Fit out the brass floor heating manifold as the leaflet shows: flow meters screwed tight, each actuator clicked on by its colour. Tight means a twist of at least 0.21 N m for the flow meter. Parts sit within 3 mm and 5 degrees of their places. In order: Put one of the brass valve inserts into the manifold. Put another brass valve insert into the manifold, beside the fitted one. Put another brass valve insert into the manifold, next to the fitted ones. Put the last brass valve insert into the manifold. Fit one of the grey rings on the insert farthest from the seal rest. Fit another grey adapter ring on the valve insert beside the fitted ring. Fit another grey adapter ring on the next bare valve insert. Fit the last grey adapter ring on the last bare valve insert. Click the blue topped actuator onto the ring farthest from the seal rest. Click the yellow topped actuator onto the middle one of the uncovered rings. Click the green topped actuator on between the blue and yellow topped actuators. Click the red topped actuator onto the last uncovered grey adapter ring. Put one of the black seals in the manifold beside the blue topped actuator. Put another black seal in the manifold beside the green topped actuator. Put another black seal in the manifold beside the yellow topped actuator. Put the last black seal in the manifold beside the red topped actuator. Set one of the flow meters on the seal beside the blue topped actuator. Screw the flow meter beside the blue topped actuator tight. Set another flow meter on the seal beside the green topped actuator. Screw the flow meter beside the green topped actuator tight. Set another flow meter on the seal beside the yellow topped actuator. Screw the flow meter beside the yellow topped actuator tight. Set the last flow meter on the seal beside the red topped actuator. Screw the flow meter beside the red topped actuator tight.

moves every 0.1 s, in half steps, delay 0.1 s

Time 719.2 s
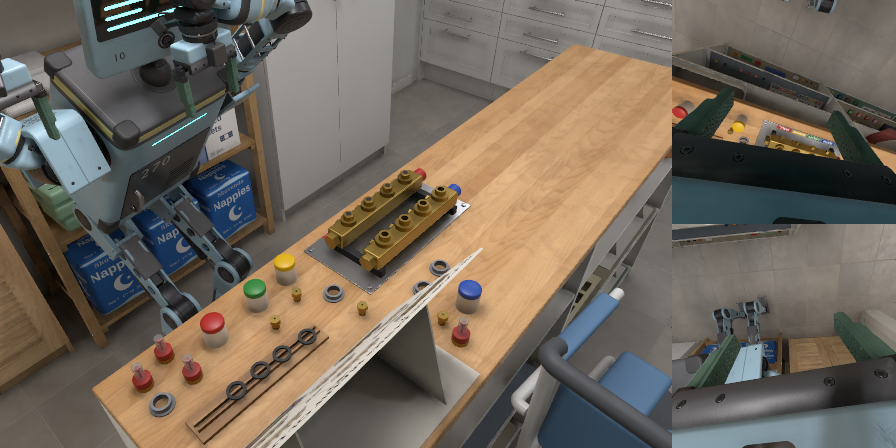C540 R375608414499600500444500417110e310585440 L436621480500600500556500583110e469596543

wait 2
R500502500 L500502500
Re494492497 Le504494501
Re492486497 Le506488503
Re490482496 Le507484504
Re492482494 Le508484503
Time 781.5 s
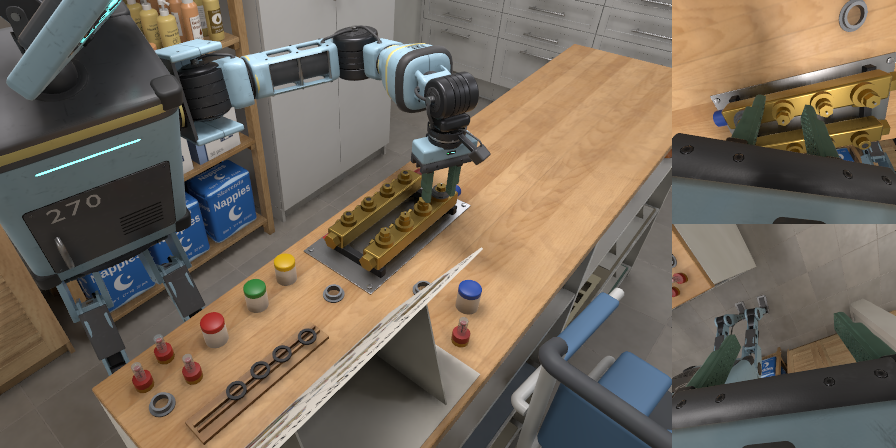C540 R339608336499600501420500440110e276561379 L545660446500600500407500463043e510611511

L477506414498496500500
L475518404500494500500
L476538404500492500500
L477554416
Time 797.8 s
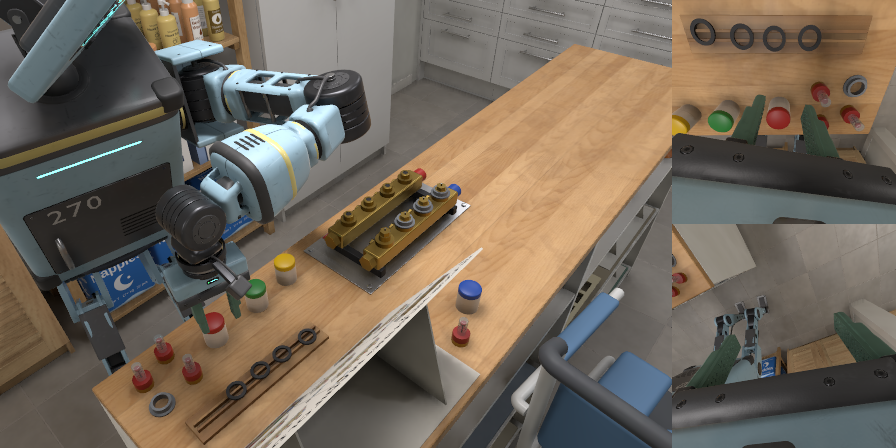C540 R339608336499600500420500440110e276561380 L445664374500600501416500445043e493602429

L417520429
L423530433
L445544453
L468546472
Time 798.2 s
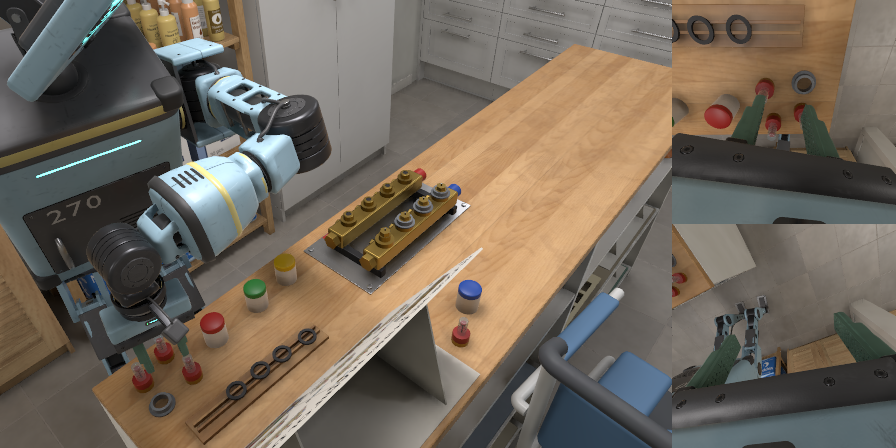C540 R339608336499600500420500440110e276560380 L428670359500600501416500445043e477606415

L488532488498498500500
L498514496
hold
L500502500
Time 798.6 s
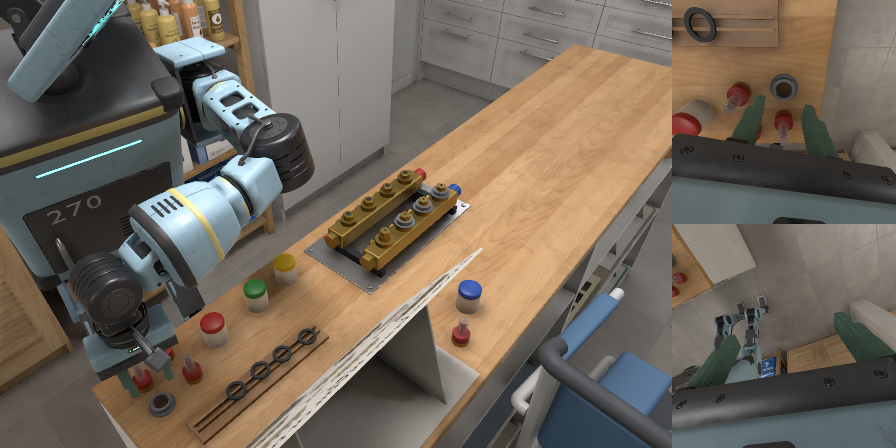C540 R339608336499600500420500440110e276560380 L425675357500600500417500444043e475609413

hold
L500500500
L500504500
L500526500
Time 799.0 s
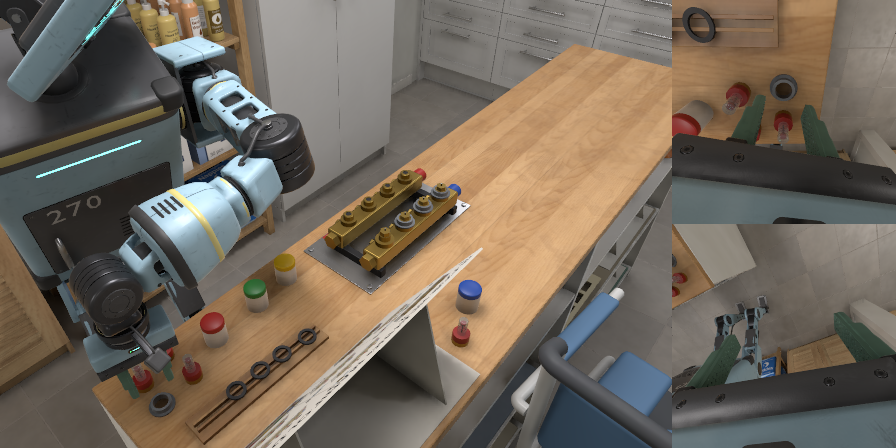C540 R339608336499600500420500440110e276560380 L425675357500600500417500444043e475609413

L500552500
L502554500
L502540500
L500532500
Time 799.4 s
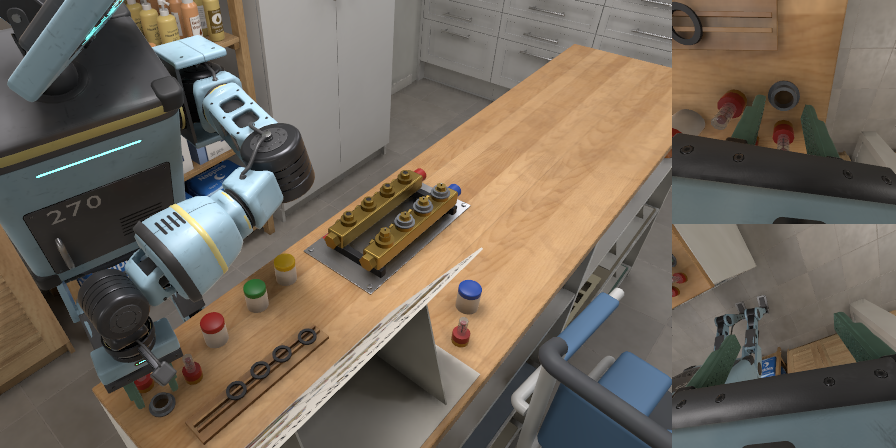C540 R339608336499600500420500440110e276560380 L425686357500600500417500444043e475615413

L498528500
L500518500
hold
hold
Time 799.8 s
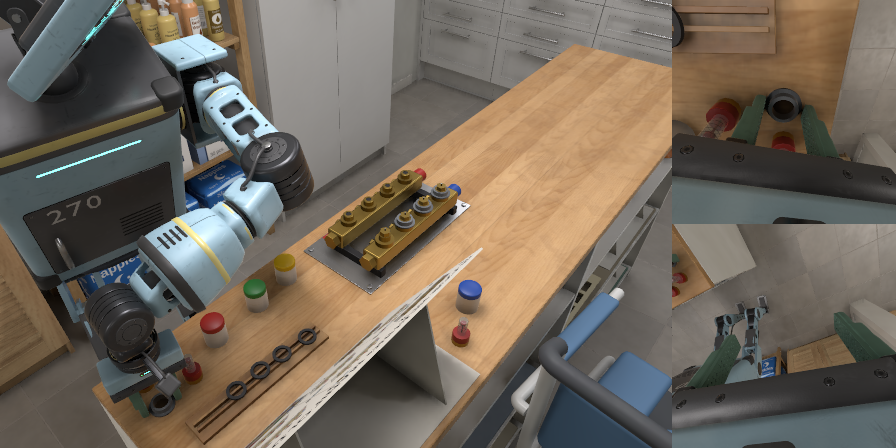C540 R339608336499600500420500440110e276560380 L425690357500600500417500444043e475617413

L500498500500500500460
L500498500500500500460
L500500500500500500461
hold
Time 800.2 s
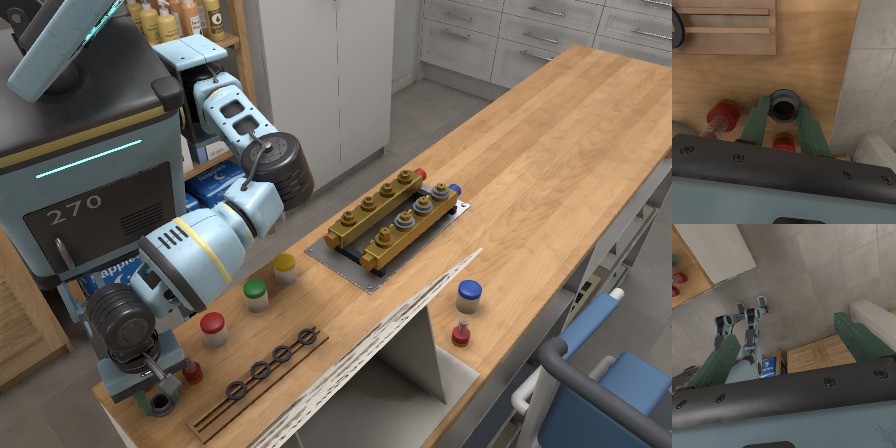C540 R339608336499600500420500440110e276560380 L425689357500600500417500444031e475617413

hold
hold
L504466504
L510432508
L526414522
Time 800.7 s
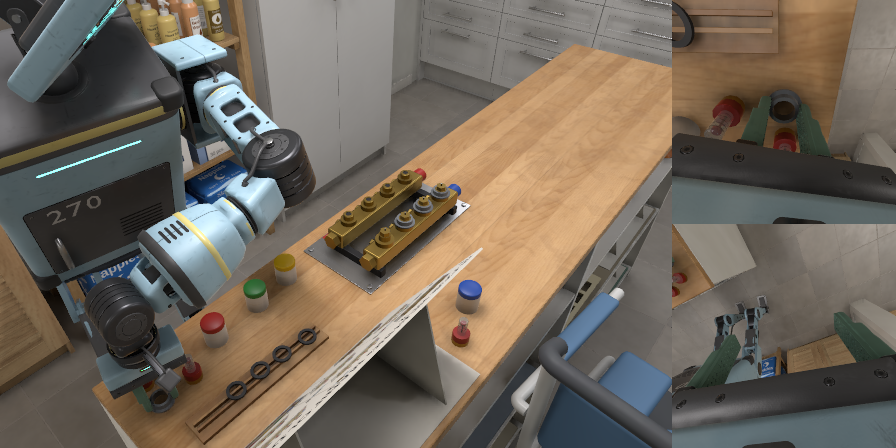C540 R339608336499600500420500440110e276560380 L426682357500600500417500444031e476613414

L543416537
L561428549500502500500
L573444559e565460565
L579462567e567468575
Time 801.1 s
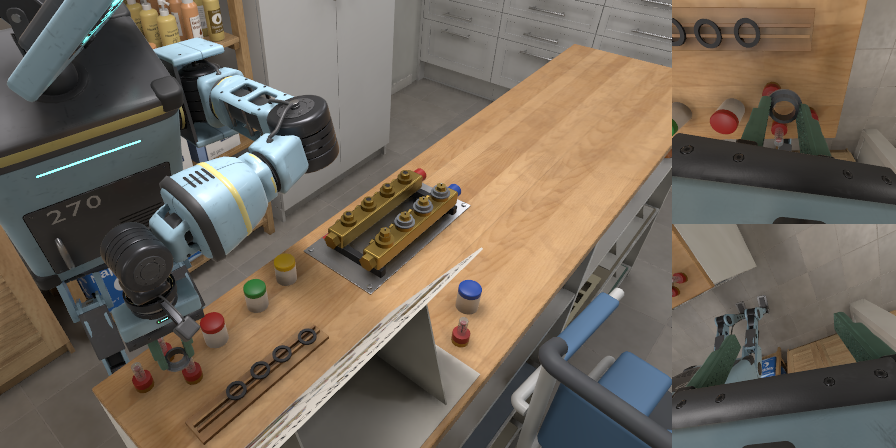C540 R339608336499600500420500440110e276561380 L438667368500600499416499445031e489603425

L583472569
L585482569
L585488571
L585494571
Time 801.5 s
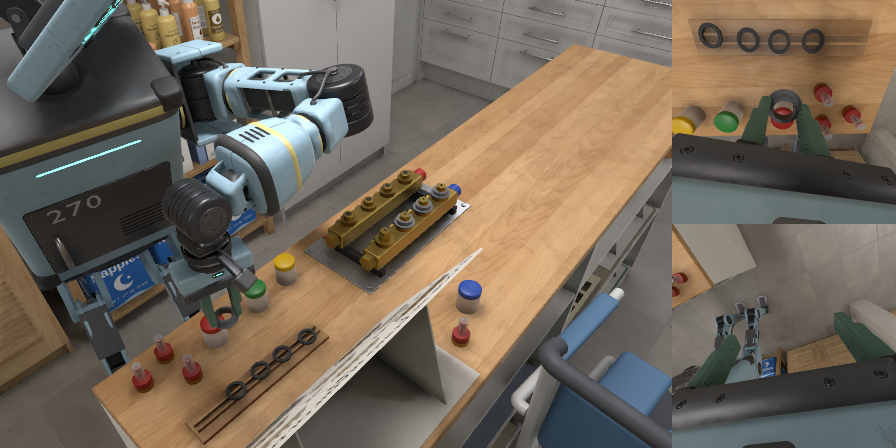C540 R339608336499600500420500440110e276560380 L456662383500600499416499445031e503601444

L587498569
L587500571
L585500571e530506600
L585500569502500500500e522506598
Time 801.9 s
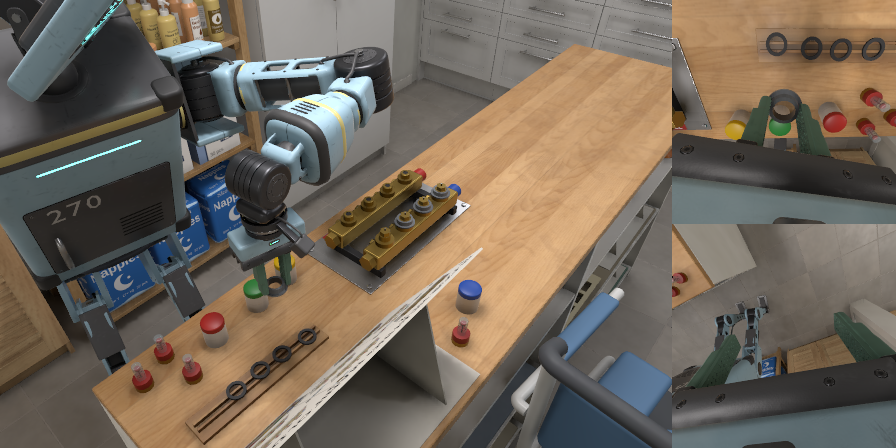C540 R339608336499600500420500440110e276561380 L475662398500600499416500445031e511603466

L585498569e516514598
L585498571e510514602
L585504571e504516600
L585502569500502500500e497516590
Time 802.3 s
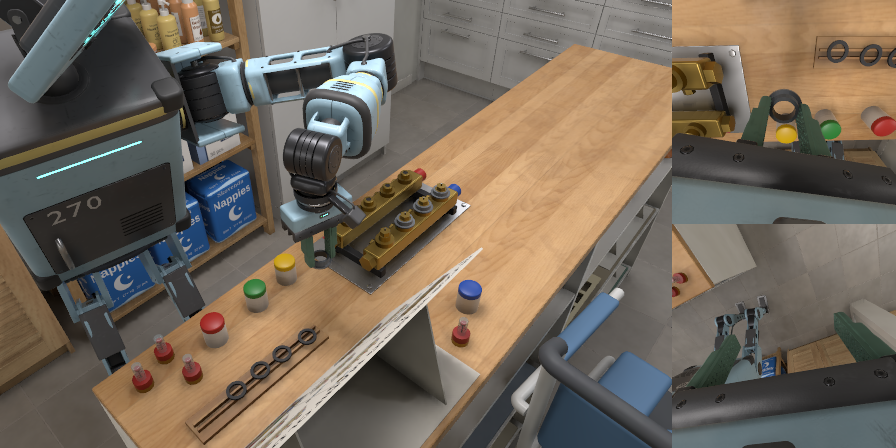C540 R339608336499600500420500440110e276561380 L493662414500600500416499445031e514606488

L587500569
L587502569
L581506569
L569506557
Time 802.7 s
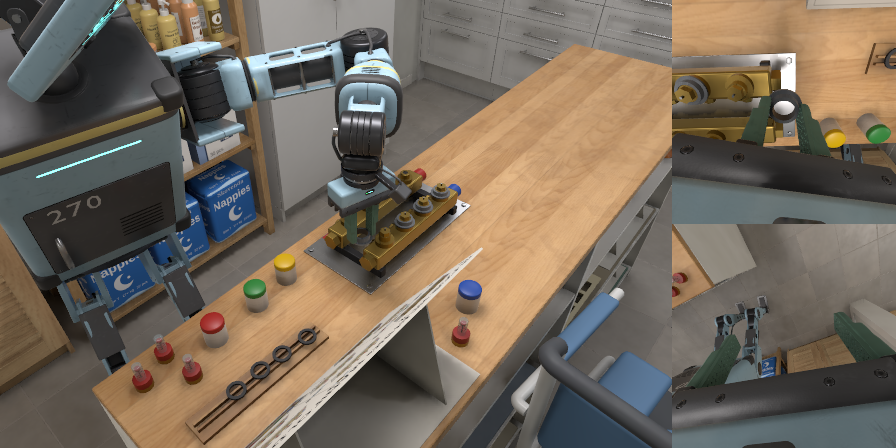C540 R339608336499600500420500440110e276561380 L512663429499600499416499446031e511610506

L551508543
L530508524
L514504510
hold
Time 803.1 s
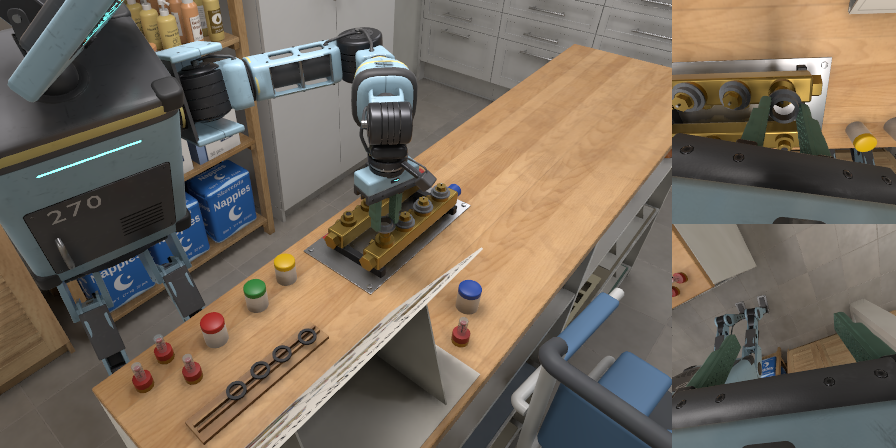C540 R339608336499600500420500440110e276561380 L519664435500600500416500446031e510612511

hold
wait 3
L498502500
L498508500
L500518500
